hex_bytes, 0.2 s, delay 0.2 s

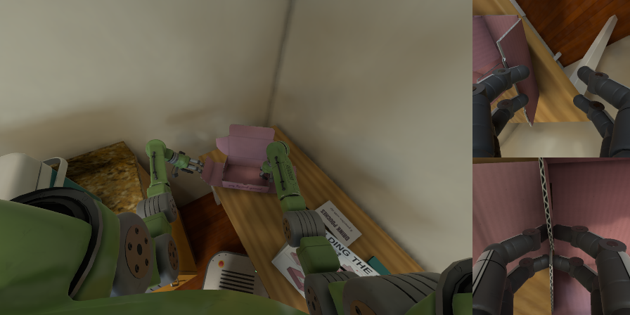R 179 764 437, 2 100 9, -99 0 16, 0, tips 18 -6 145, 18 8 142, -18 6 139, -18 -7 140. L -224 754 477, 52 84 14, -84 48 25, 51, tips 19 36 147, 18 -31 146, -18 -35 146, -18 35 147. Base. Camera 814, 0 80 59, 100 0 0

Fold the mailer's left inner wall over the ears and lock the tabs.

800800800800800800FFF8008008008008008008008008008008008007E46D985D8ED7F580A8AE8008008008007F4806800800800800800800800800800
